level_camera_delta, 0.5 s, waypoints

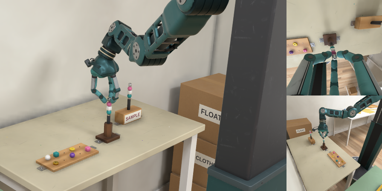R -84 582 1610, 18 98 5, 95 -18 27, 17, tips 0 -17 152, 14 8 152, -15 9 153. Base. Camera 740, 2 33 94, 100 -7 0

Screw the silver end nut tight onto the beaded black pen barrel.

R501500501500364500501t500500501i500500500m500500500 B500500500
